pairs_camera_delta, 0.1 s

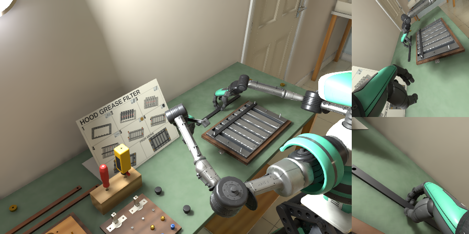R 235 -51 1638, -1 78 63, -73 -43 53, 14, tips 15 32 125, 24 61 125, 7 60 125, -10 40 62, -21 40 56. L 46 83 1244, -2 78 62, -33 58 -74, 30, tips 15 -24 124, 24 -69 125, 6 -69 125, -10 -40 66, -21 -39 60. Base. Camera 991, 1 -78 -62

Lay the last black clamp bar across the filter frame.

R: position x=+0 y=-4 z=-3 grip=-13 thumb thumb_x=+1 thumb_y=+11 thumb_z=-3 index index_x=-1 index_y=-4 index_z=-1 middle middle_x=+0 middle_y=-5 middle_z=-2 ring ring_x=+0 ring_y=+0 ring_z=-1 little little_x=+1 little_y=+0 little_z=-1 | L: position x=+0 y=+0 z=+0 grip=+1 thumb thumb_x=+0 thumb_y=+0 thumb_z=+0 index index_x=+0 index_y=+1 index_z=+0 middle middle_x=+0 middle_y=+0 middle_z=+0 ring ring_x=+0 ring_y=+0 ring_z=+0 little little_x=+0 little_y=+0 little_z=+0
